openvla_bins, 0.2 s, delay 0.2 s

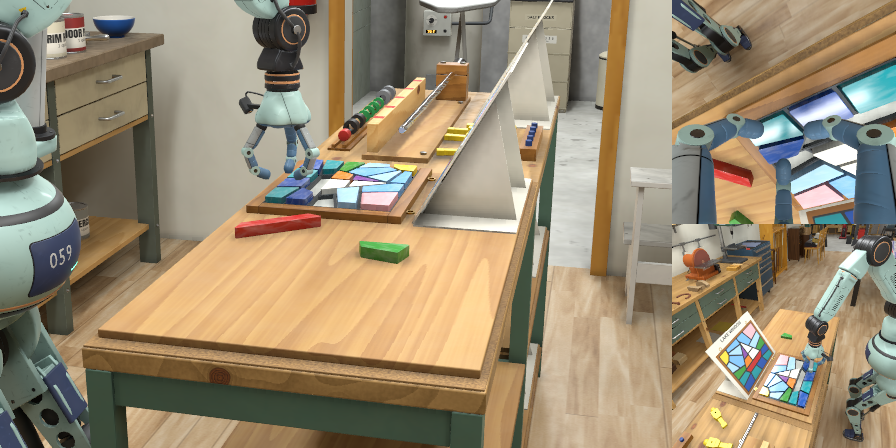R -89 -83 1797, 1 97 26, 94 -9 32, 49, tips 0 -33 135, 28 16 134, -29 16 134. Base. Camera 519, 0 -95 -30

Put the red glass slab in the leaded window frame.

128 128 128 128 128 128 91 128 127 128 128 128 128 128 128 128 128 128 128
